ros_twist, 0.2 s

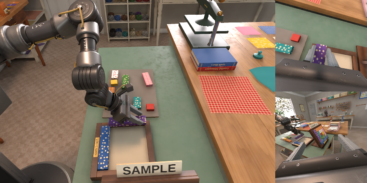R 429 -383 291, 76 65 -7, 65 -75 12, 110. L 637 226 104, 69 17 -71, 23 -97 -1, 36. Base. Camera 708 -221 681, -13 71 -69, 98 17 0

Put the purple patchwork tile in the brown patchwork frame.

right_twist: {linear: {x: 0.000, y: 0.000, z: 0.000}, angular: {x: 0.00, y: 0.00, z: 0.00}}
right_gripper: {position: 0.110}
left_twist: {linear: {x: 0.007, y: -0.013, z: -0.105}, angular: {x: -0.01, y: 0.01, z: 0.01}}
left_gripper: {position: 0.000}
cmd_vel: {linear: {x: 0.000, y: 0.000}, angular: {z: 0.00}}
